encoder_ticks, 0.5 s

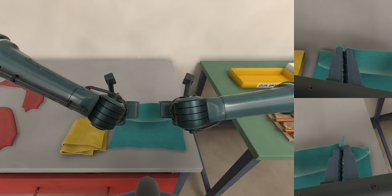R joints 88 34 -100 128 -145 88 -81, 468 -90 278, 73 0 -68, -1 -100 0, 5. L joints 116 22 -128 127 43 -68 120, 469 76 277, 73 -4 -68, -4 -100 1, 4. Torso joints 325. Base. Head 0 41. Camera 113 0 636, 75 0 -66, 0 -100 0
3046,2438,915,3501,394,3052,1124,5,3365,2299,592,3491,2533,1275,3409,4,325,0,0,2048,2049,2518

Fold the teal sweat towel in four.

3076,2340,681,3592,185,3171,1380,6,3210,2256,554,3597,2270,1002,3561,0,325,0,0,2048,2049,2518
